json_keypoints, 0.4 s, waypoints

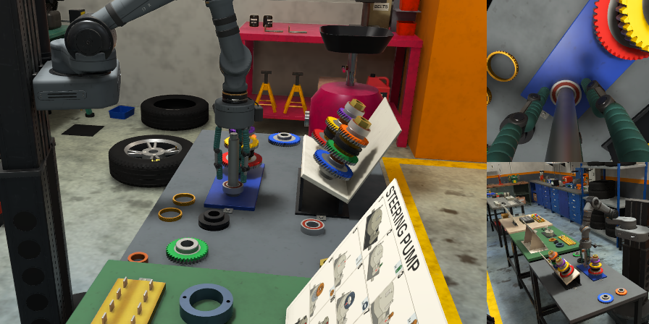R 445 -169 31, 0 0 -100, 45 89 0, 59. Base. Camera 216 -1430 583, 18 91 -38, 98 -19 2
{"arm": {"points": [445.0, -168.9, 150.5, 427.2, -204.2, 30.5, 463.2, -133.4, 30.6]}, "base": [0.0, 0.0, 0.000]}

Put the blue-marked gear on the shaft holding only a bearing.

{"arm": {"points": [491.4, -93.1, 276.5, 472.4, -132.1, 156.4, 511.8, -54.2, 156.6]}, "base": [0.0, -0.2, 0.000]}
